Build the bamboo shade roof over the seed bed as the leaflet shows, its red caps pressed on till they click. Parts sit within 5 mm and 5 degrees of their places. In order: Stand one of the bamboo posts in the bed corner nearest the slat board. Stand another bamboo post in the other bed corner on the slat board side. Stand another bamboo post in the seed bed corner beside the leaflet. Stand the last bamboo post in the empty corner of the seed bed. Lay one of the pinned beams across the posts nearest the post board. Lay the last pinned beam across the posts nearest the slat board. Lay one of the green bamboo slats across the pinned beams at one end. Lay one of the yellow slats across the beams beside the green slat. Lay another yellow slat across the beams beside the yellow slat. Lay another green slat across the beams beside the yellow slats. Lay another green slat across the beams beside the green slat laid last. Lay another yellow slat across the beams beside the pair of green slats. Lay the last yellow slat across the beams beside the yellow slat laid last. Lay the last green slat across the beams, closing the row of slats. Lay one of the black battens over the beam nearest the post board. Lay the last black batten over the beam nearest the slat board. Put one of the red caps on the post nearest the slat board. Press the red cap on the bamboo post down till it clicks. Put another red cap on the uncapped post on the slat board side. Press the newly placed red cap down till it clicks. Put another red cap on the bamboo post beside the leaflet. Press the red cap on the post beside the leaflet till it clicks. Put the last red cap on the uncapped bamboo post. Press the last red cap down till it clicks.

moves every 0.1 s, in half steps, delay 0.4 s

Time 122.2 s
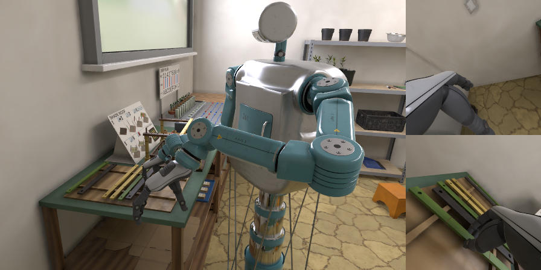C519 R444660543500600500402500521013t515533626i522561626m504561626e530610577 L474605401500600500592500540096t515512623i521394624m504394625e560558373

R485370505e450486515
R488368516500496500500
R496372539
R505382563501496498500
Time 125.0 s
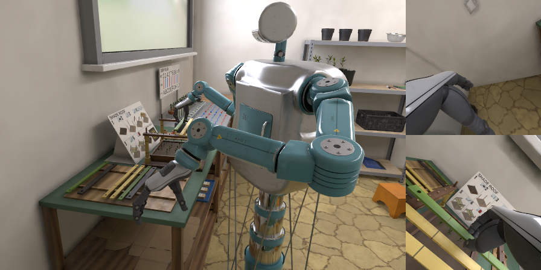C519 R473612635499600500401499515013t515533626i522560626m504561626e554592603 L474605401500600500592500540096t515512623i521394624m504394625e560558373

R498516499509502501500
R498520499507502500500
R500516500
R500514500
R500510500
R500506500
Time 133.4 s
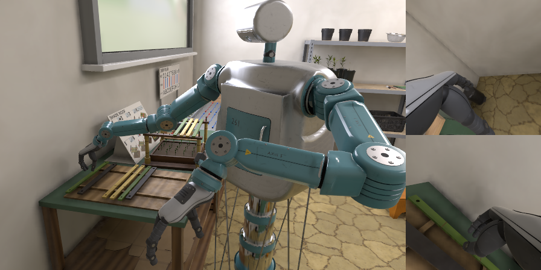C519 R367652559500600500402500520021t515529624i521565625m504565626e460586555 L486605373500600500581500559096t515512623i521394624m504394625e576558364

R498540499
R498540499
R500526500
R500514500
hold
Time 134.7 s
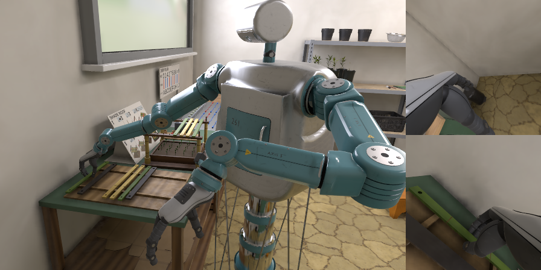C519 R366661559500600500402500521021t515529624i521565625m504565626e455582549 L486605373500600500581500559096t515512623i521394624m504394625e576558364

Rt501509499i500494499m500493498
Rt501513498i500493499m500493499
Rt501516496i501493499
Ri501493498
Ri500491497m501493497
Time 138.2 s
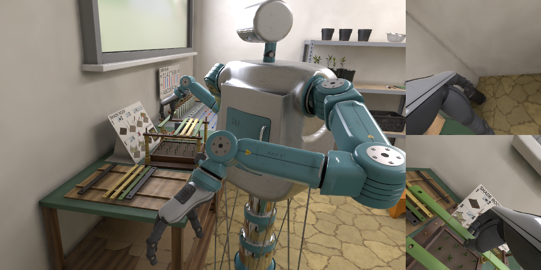C519 R457605624500600500401500515013t515533626i523561626m504561626e535588588 L486605373500600500581500559096t515512623i521394624m504394625e576558364

R500508500
hold
hold
hold
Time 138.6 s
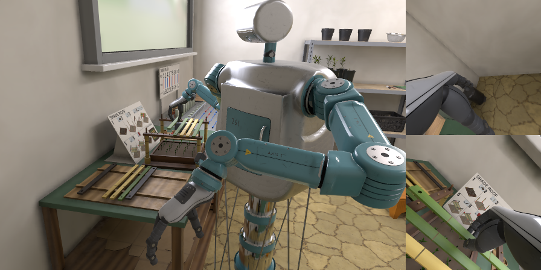C519 R465611636500600500401500515013t515533626i523561626m504561626e537586589 L486605373500600500581500559096t515512623i521394624m504394625e576558364

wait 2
R499510502501500498500
R498518503502500497500
R498520503502500497500
R497518501
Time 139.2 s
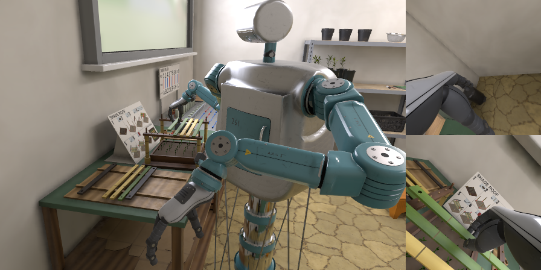C519 R465612636500600500401500515013t515533626i523561626m504561626e537587588 L486605373500600500581500559096t515512623i521394624m504394625e576558364

R498516499
R500512500
R502506501
R502504501
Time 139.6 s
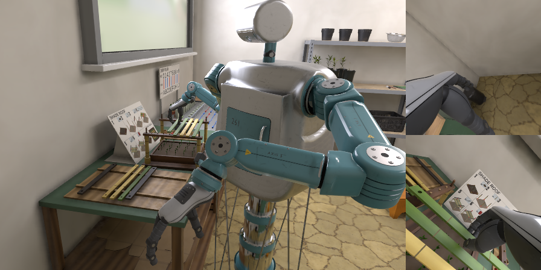C519 R465615636502600501401501515013t515533626i523561626m504561626e537587588 L486605373500600500581500559096t515512623i521394624m504394625e576558364

R500502500
hold
hold
hold
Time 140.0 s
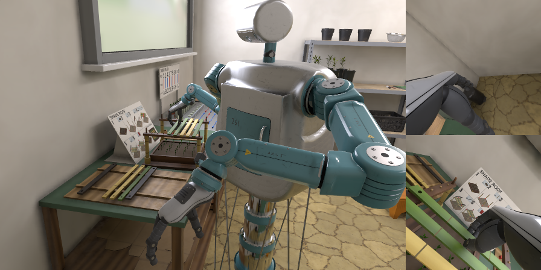C519 R464617636502600501401502515013t515533626i523561626m504561626e537588587 L486605373500600500581500559096t515512623i521394624m504394625e576558364

hold
Rt500508498i499496499m500497499
Rt500501500i500499500m500499500
Rt500499500i500501500m500501500
Rt500498500i500502500m500502500
Rt500498500i500502500m500502500
Rt500498500i500503500m500503500
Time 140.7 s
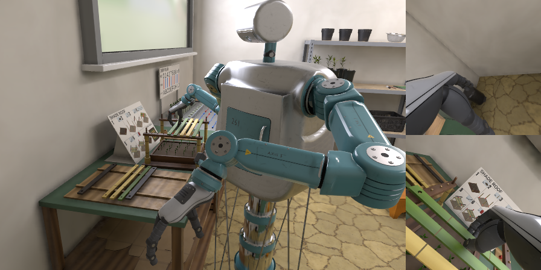C519 R464618636502600501401502515013t515533626i523561626m504561626e537588587 L486605373500600500581500559096t515512623i521394624m504394625e576558364

Rt500494498i500504499m500504499
Rt500495498i499502499m500502499
Rm500500499
Rt500498499i499499500
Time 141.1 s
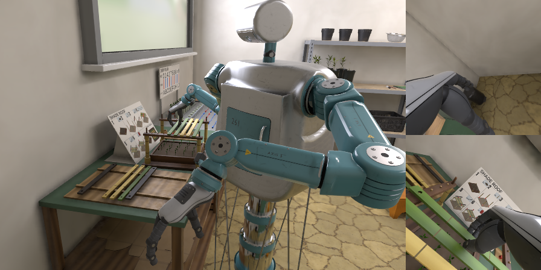C519 R464618636502600501401502515017t515531626i523563626m504563626e537588587 L486605373500600500581500559096t515512623i521394624m504394625e576558364

R500498500t500500499i499499500
R497494501
R494474499t500501500
R491444495t500501501
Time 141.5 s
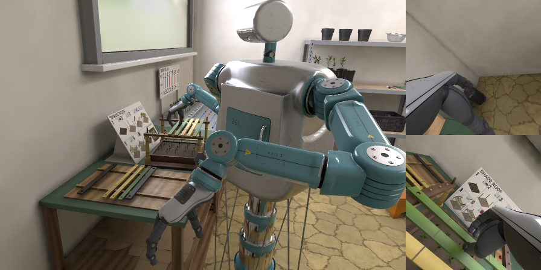C519 R464618636502600501401502515024t515527624i522566625m504566625e537588587 L486605373500600500581500559096t515512623i521394624m504394625e576558364

R474432473500502500500
R443444439t500501501e473500510
R419462413500502500500
R411476399499502502500t500501500
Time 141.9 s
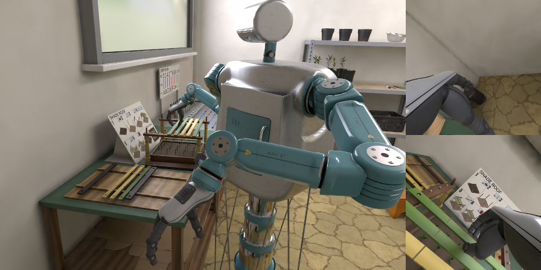C519 R464617636502600501401502515023t515527623i521565625m504565625e536587588 L486605373500600500581500559096t515512623i521394624m504394625e576558364

R415486392499504502500
R419494388
R424512388499502502500
R431538393497502501500
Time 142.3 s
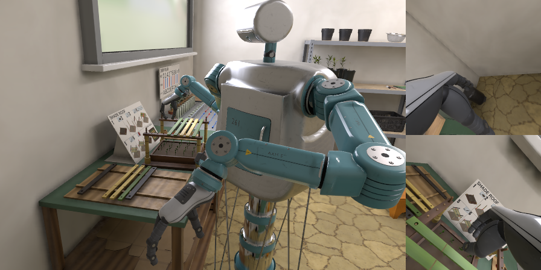C519 R456605628502600501401502516022t515528624i521565625m504565625e531586591 L486605373500600500581500559096t515512623i521394624m504394625e576558364

R438560397497502501500
R443574400499502502500
R445584403
R448588407
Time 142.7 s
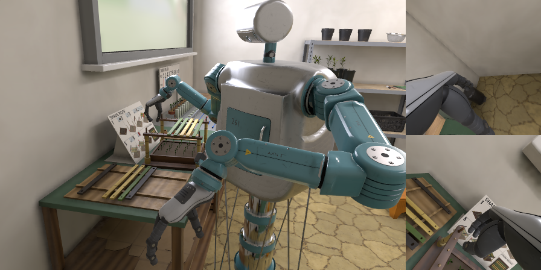C519 R438602605501600502402501518021t515529624i521565625m504565625e521589590 L486605373500600500581500559096t515512623i521394624m504394625e576558364

R451592409499502502500
R452594412
R454594413
R454594416
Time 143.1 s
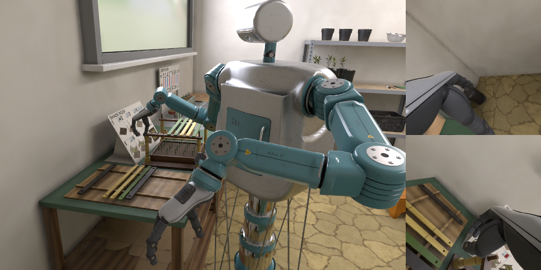C519 R424618581501600501402501520021t515529624i521565625m504565625e514596584 L486605373500600500581500559096t515512623i521394624m504394625e576558364

R462584429499500502500
R475566451
R487544474
R494526490
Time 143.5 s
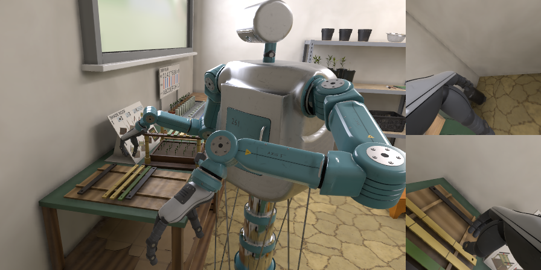C519 R414637563501600501402501521021t515529624i521565625m504565625e507604572 L486605373500600500581500559096t515512623i521394624m504394625e576558364

R498512496
R500506500
hold
hold
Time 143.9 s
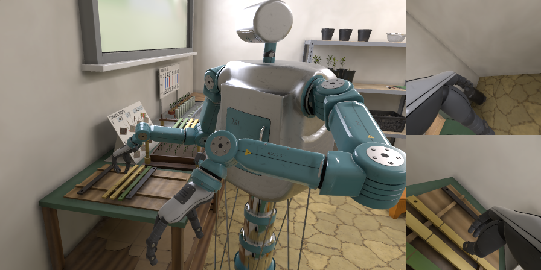C519 R408651551500600501402500521021t515529624i521565625m504565625e502608563 L486605373500600500581500559096t515512623i521394624m504394625e576558364

hold
hold
hold
hold
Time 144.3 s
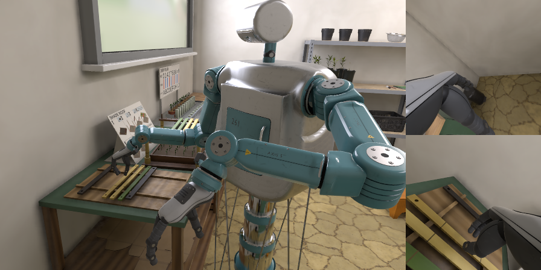C519 R408653551500600501402500521021t515529624i521565625m504565625e502608562 L486605373500600500581500559096t515512623i521394624m504394625e576558364

R501520498m500499500
R502538497498500499500
R501538498
R499524502
R499512502
R498506499
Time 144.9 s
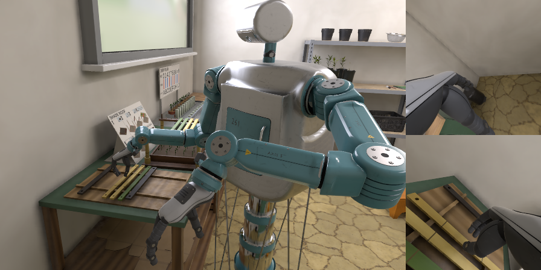C519 R408656551500600500402500521021t515529624i521565625m504565625e503608562 L486605373500600500581500559096t515512623i521394624m504394625e576558364

hold
hold
R499500502
hold
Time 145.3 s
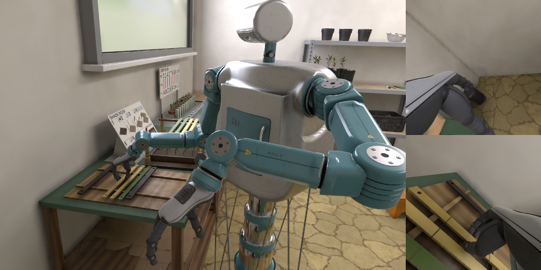C519 R408660551501600500402501521021t515529624i521565625m504564625e503608561 L486605373500600500581500559096t515512623i521394624m504394625e576558364

hold
R500500500
hold
Rt500508500i501495500m500493499
hold
Rt500508500i500495500m500493499
Rt500511498i499494499m500493498
Rt500514497i499494499m500492498
Rt500516496i499493499
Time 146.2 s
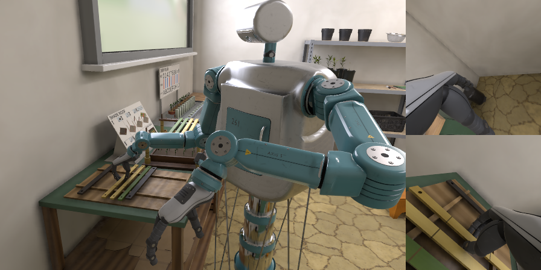C519 R408661551501600500402501521016t515531625i522563626m504562625e502608561 L486605373500600500581500559096t515512623i521394624m504394625e576558364

hold
Rt499516496m501493497
Ri500493498
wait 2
R501476503
R501448510
R502420536
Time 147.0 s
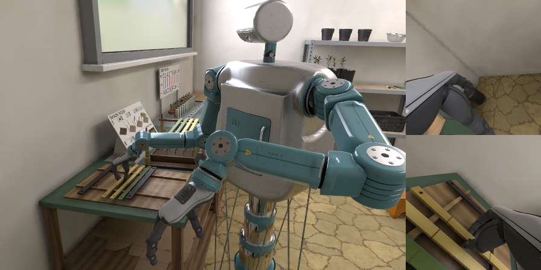C519 R408660551500600500402501521013t514533626i521561627m504561626e502608561 L486605373500600500581500559096t515512623i521394624m504394625e576558364

R507408564
R508402586
R511404597
R515406601500498500500
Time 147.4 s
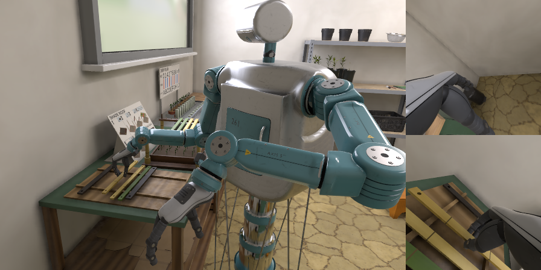C519 R408653552500600500402501521013t514533626i522561627m504561626e503608562 L486605373500600500581500559096t515512623i521394624m504394625e576558364

R518408601
R522410601
R528412602500498500500
R537416603
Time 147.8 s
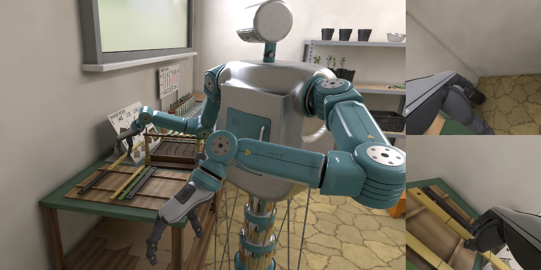C519 R410633571500600500402500521013t514533626i522561627m504561626e503602574 L486605373500600500581500559096t515512623i521394624m504394625e576558364

R547424602501498498500
R566440597501498498500
R588458591501496498500
R602480587
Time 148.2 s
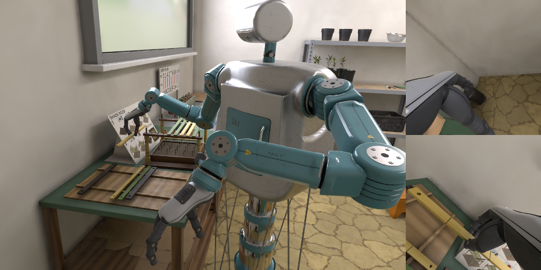C519 R414617589500600499402500519013t514533626i522561627m504561626e505593586 L486605373500600500581500559096t515512623i521394624m504394625e576558364

R606496587502498501500
R603514590500498500500
R594524592
R578534580501498498500
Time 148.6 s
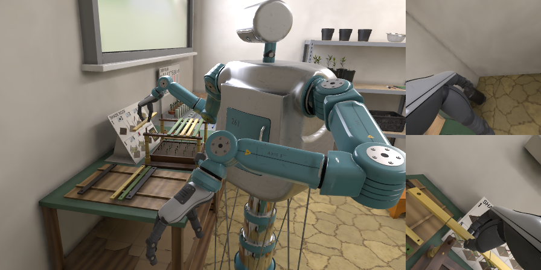C519 R427604609500600499401500517013t514533626i522561627m504561626e513588592 L486605373500600500581500559096t515512623i521394624m504394625e576558364

R558538564
R532530537
R514520515
R502512504
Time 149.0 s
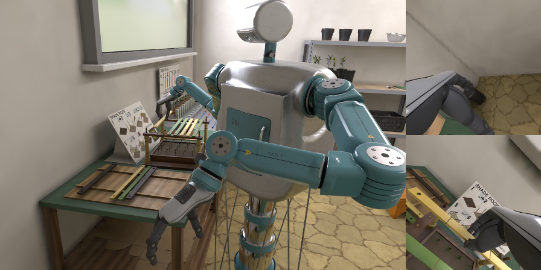C519 R449605628500600499401500515013t514533626i522561627m504561626e526587592 L486605373500600500581500559096t515512623i521394624m504394625e576558364

R500508500
hold
hold
hold
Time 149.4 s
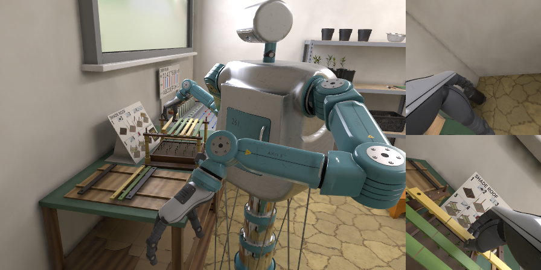C519 R457612637500600500401500515013t514533626i522561627m504561626e530586591 L486605373500600500581500559096t515512623i521394624m504394625e576558364

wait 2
R497508501497500501500
R497518501497502501500
R497520501
R500518500
R500512500
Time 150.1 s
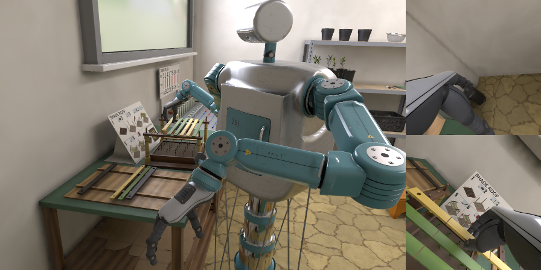C519 R457612637500600500401500515013t514533626i522561627m504561626e530587591 L486605373500600500581500559096t515512623i521394624m504394625e576558364

R500508500
R500504500
hold
hold
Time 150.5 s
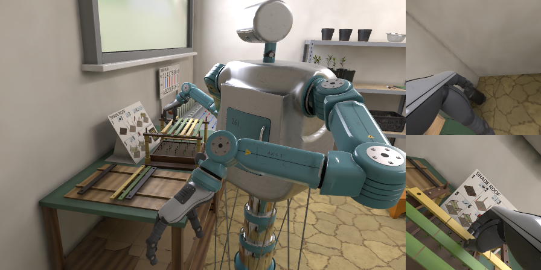C519 R456616637500600499401500516013t514533626i522561627m504561626e529588590 L486605373500600500581500559096t515512623i521394624m504394625e576558364

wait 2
Rt500506498i500497499m500496498
Rt500501500i500499500m500499500
Rt500499500i500501500m500501500
Rt500499500i500502500m500502500
Rt500499500i500503500m500503500
Rt500498500i500503500m500503500
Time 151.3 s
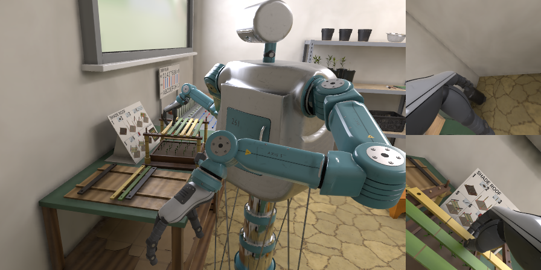C519 R456617637500600499401500516013t514533626i522561627m504561626e529588590 L486605373500600500581500559096t515512623i521394624m504394625e576558364

Rt500493498i500505499m500506499
Rt501495498i499502499m500503499
Rt501496498m500500499
Rt501499499i499499500m500497500
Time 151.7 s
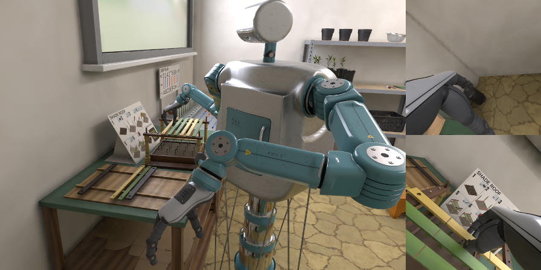C519 R456617637500600499401500516018t514531626i522563627m504563626e529588590 L486605373500600500581500559096t515512623i521394624m504394625e576558364

R500498500t501500499
R497494501
R495474497t500501500
R492444491t500501501
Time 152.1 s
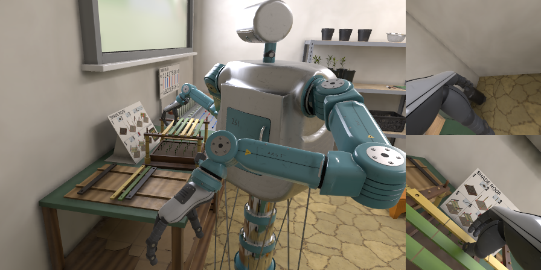C519 R456617637500600499401500516025t515527624i521566626m504567626e529588590 L486605373500600500581500559096t515512623i521394624m504394625e576558364

R478432466t500502501
R456442428
R436458400500502500500i500499499
R423468390500504500500
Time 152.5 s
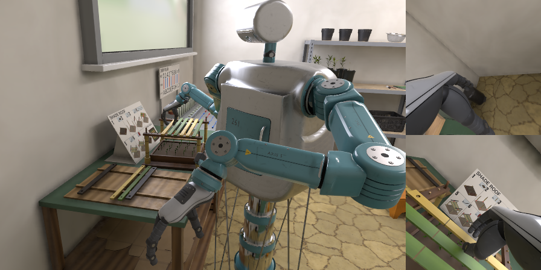C519 R456616637500600499401500516023t516527623i521566626m504565626e529587590 L486605373500600500581500559096t515512623i521394624m504394625e576558364

R418480390e447514495
R417492392499502502500
R424512391499502502500
R438542392500502500500
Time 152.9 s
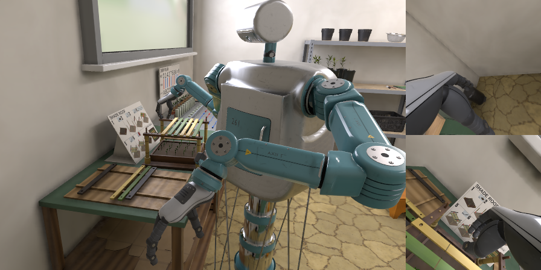C519 R450604627500600499401500516021t516529624i521565626m504565626e527586592 L486605373500600500581500559096t515512623i521394624m504394625e576558364

R453566394500502500500
R464580396
R469588399
R474594402499500502500
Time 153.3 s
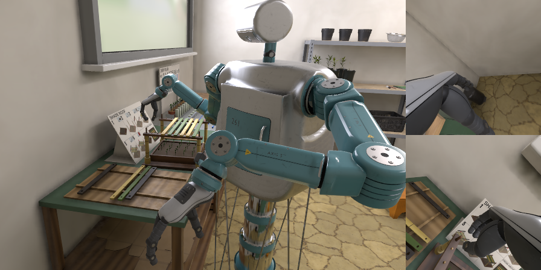C519 R431601601500600500402500518021t516529624i521564625m504565626e516589590 L486605373500600500581500559096t515512623i521394624m504394625e576558364

R477598404499502502500
R482598404
R484598408
R486598413
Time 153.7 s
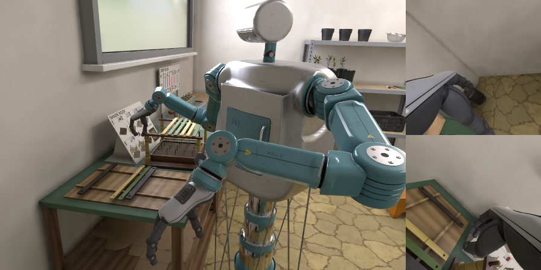C519 R423617580500600500402500520021t516529624i521564625m504565626e512596583 L486605373500600500581500559096t515512623i521394624m504394625e576558364

R487584430
R493560457
R498536480
R500520493
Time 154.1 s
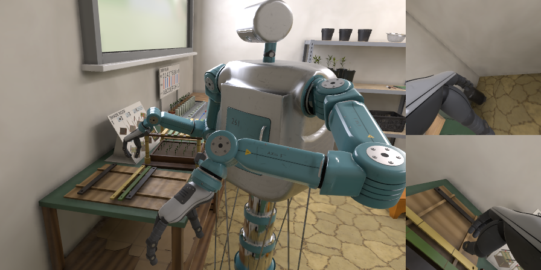C519 R419635562500600500402500521021t516529624i521564625m504565626e512605571 L486605373500600500581500559096t515512623i521394624m504394625e576558364

hold
R500504500
hold
hold
